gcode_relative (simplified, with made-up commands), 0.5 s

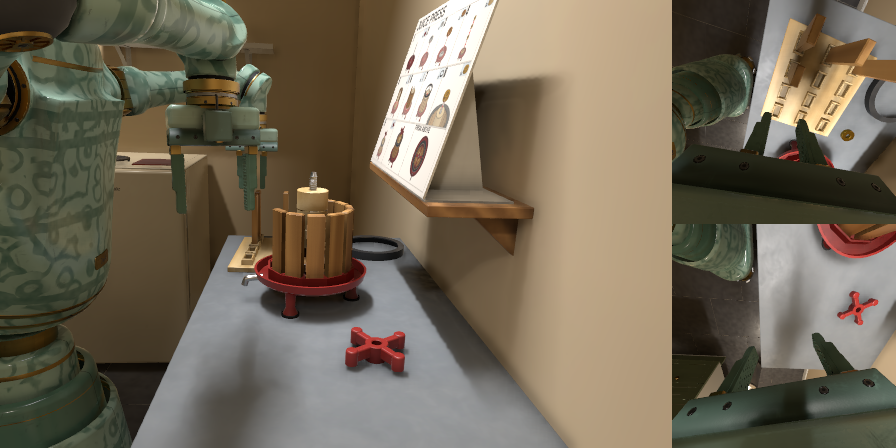R 394 -227 230, 4 -12 -99, 95 30 0, 76. L 408 226 181, 0 -1 -100, 100 5 0, 35. Base. Camera 485 -851 362, 10 96 -24, 99 -10 4

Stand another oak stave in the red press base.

T2 G91 G1 X1.8 Y54.1 Z-14.3 A-0.1 B-0.3 C-5.7 S34.9
